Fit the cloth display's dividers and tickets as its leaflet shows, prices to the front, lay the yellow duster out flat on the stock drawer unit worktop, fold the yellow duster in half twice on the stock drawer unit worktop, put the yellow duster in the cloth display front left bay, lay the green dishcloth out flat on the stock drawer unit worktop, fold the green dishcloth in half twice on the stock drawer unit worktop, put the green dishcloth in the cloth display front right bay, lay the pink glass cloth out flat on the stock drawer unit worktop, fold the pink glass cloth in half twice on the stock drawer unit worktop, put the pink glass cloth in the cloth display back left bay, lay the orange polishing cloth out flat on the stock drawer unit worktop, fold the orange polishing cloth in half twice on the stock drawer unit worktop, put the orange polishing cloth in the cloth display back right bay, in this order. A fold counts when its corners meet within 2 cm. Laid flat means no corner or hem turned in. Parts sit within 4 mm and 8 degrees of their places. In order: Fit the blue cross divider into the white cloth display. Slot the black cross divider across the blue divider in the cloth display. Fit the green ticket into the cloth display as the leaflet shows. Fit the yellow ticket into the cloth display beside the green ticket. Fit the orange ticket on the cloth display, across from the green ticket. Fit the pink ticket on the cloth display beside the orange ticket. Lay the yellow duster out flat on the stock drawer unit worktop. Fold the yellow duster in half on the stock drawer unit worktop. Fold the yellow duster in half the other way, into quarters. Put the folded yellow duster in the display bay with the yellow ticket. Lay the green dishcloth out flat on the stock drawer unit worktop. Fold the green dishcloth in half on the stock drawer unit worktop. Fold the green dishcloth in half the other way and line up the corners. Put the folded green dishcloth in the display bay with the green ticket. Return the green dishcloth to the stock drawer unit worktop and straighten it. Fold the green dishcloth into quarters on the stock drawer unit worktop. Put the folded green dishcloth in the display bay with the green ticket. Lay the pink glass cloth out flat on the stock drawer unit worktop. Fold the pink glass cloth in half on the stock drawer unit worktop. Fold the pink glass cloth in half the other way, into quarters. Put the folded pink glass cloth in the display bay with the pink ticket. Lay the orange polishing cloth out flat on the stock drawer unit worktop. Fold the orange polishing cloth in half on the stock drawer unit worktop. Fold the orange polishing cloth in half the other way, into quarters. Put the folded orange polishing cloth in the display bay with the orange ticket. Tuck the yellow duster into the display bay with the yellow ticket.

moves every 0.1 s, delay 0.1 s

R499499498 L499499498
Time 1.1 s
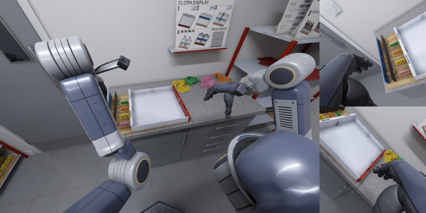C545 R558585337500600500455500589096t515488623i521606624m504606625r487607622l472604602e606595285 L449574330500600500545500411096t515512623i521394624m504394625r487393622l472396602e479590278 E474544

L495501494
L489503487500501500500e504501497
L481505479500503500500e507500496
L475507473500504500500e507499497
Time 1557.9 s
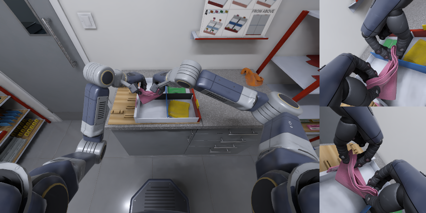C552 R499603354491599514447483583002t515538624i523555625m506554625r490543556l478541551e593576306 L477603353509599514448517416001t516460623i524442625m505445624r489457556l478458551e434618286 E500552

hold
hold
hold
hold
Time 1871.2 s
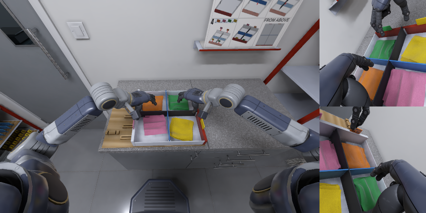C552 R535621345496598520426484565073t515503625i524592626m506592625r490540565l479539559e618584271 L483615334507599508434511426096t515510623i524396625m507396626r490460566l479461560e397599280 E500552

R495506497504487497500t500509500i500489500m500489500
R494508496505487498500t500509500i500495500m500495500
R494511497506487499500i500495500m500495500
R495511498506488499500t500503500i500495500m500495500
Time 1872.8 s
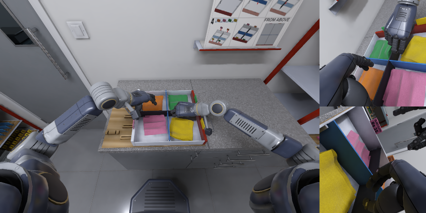C552 R525641344483588545402482496018t516529625i524563625m506563625r490540566l478539560e613596269 L483615334507599508434511426096t515510623i524396625m507396626r490460566l479461560e397599280 E500552

R497517500502497500500t500508498i500497499m500497499r500500498l500500498e494508500
R498514500502498500500t500499500i500501500m500500501r500500501l500500501
R498509499501498500500t500505499i500498500m500497500r500500499l500500499
R499504499t501510497i499494499m500494498r500500497l500500497
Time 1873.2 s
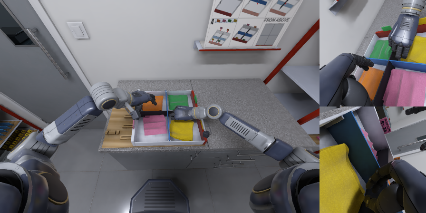C552 R524649344480586547402482492011t516534623i524560625m506560625r490540565l479539559e611600269 L483615334507599508434511426096t515510623i524396625m507396626r490460566l479461560e397599280 E500552

Rt501514496i499492498m500493497r500500497l501500497
Rt499494502i500503501m500504501r500500502l500500502
Rr500500502l500500502
Rr500500502
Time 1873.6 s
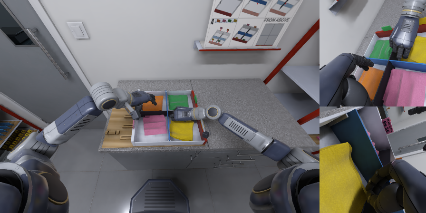C552 R524649344480586547402482491003t516539622i523557624m506558624r490540564l479539558e611600269 L483615334507599508434511426096t515510623i524396625m507396626r490460566l479461560e397599280 E500552

Rr500500501l500500501
hold
R500500499
R499501500
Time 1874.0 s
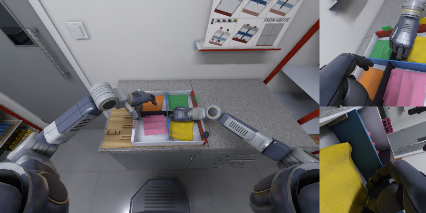C552 R524649344480586547402482491014t515532624i523561625m506561625r490540566l479539560e611600269 L483615334507599508434511426096t515510623i524396625m507396626r490460566l479461560e397599280 E500552

R498502500
R497503500
R497504500
R497503500
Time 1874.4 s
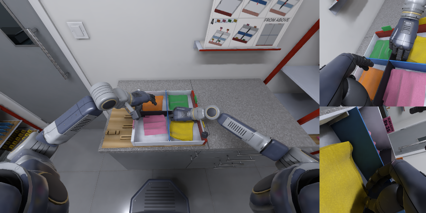C552 R523651345480586547402482491014t515532624i523561625m506561625r490540566l479539560e610601269 L483615334507599508434511426096t515510623i524396625m507396626r490460566l479461560e397599280 E500552

R497502499
R498502499
Rm501502501
hold
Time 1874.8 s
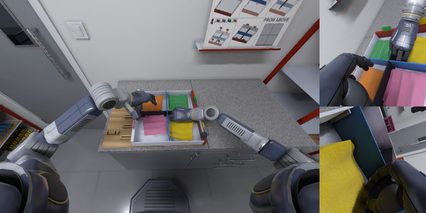C552 R523652345480586547402482491013t515532624i523561625m506560625r490540566l479539560e609602269 L483615334507599508434511426096t515510623i524396625m507396626r490460566l479461560e397599280 E500552

Rm501503501
R498500498
hold
R498501498
R498502498m500503500
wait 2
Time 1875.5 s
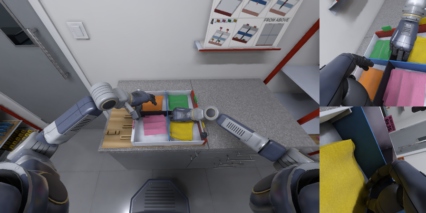C552 R523652345480586547402482491013t514533624i523561625m506561625r490540566l479539560e609602269 L483615334507599508434511426096t515510623i524396625m507396626r490460566l479461560e397599280 E500552

hold
Rt501500501
Rm500503501
hold
Rt502499500m500504501
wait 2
Rt502498500
R497500498
